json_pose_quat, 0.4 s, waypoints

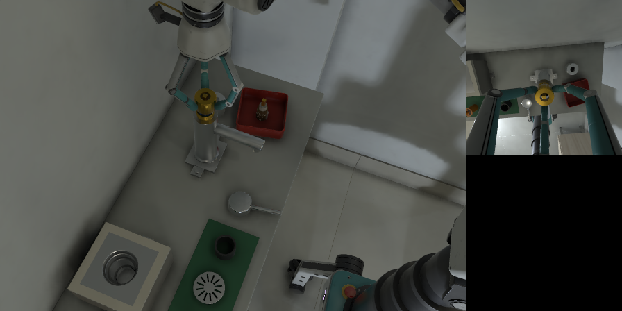R 548 -105 195, 0 -1 -100, -61 -79 0, 35, tips 0 -23 198, 21 12 199, -20 12 199. Base. Camera 369 355 840, 13 -49 -86, -95 -31 4
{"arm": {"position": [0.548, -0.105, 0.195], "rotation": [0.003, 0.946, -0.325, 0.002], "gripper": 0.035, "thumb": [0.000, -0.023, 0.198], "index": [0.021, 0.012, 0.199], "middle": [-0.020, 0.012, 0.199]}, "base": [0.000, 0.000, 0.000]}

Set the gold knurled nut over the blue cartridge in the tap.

{"arm": {"position": [0.548, -0.105, 0.175], "gripper": 0.020, "thumb": [0.000, -0.004, 0.193], "index": [-0.004, -0.003, 0.189], "middle": [0.005, -0.003, 0.189]}}
